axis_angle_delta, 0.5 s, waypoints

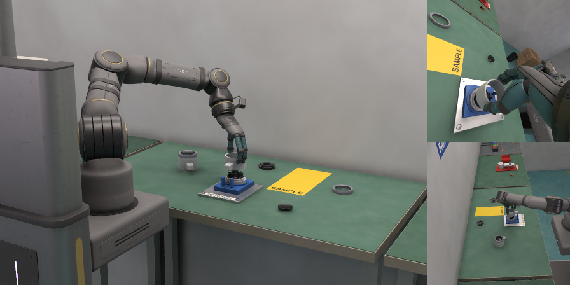R 456 -126 95, 0 0 -100, -61 -79 0, 50, tips 13 8 105, 20 71 105, 6 71 105. Base. Camera -1007 -917 598, 83 49 -27, 51 -86 0

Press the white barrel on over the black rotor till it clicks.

position: -0.2 -0.1 -1.3; rotation: 0.12 0.44 -0.89 0.9; gripper: 3.5; thumb: 0.4 4.1 -1.3; index: -0.2 -2.3 -0.4; middle: -0.1 -2.2 -0.6
base: 0.0 0.0 0.0
